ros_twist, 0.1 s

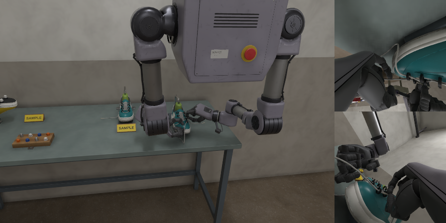R 407 -26 893, 55 61 -56, 7 64 76, 0, tips 15 39 108, 21 51 110, 5 45 63, -12 43 56, -28 40 51. L 334 6 882, 0 -98 18, 36 16 92, 6, tips 15 -31 108, 22 -62 109, 5 -44 74, -11 -40 66, -27 -37 60. Base. Camera -737 297 1496, 89 -16 -43, -17 -99 3

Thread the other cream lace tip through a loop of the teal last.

right_twist: {linear: {x: 0.009, y: -0.005, z: 0.041}, angular: {x: 0.17, y: 0.03, z: 0.17}}
right_gripper: {position: 0.000}
right_thumb: {thumb_x: 0.000, thumb_y: 0.000, thumb_z: 0.000}
right_index: {index_x: 0.000, index_y: 0.000, index_z: 0.000}
right_middle: {middle_x: 0.000, middle_y: 0.000, middle_z: 0.000}
right_ring: {ring_x: 0.000, ring_y: 0.000, ring_z: 0.000}
right_little: {little_x: 0.000, little_y: 0.000, little_z: 0.000}
left_twist: {linear: {x: 0.000, y: 0.067, z: -0.011}, angular: {x: 0.00, y: 0.00, z: 0.00}}
left_gripper: {position: 0.006}
left_thumb: {thumb_x: 0.000, thumb_y: 0.000, thumb_z: 0.000}
left_index: {index_x: 0.000, index_y: 0.000, index_z: 0.000}
left_middle: {middle_x: 0.000, middle_y: 0.000, middle_z: 0.000}
left_ring: {ring_x: 0.000, ring_y: 0.000, ring_z: 0.000}
left_little: {little_x: 0.000, little_y: 0.000, little_z: 0.000}
cmd_vel: {linear: {x: 0.000, y: 0.000}, angular: {z: 0.00}}
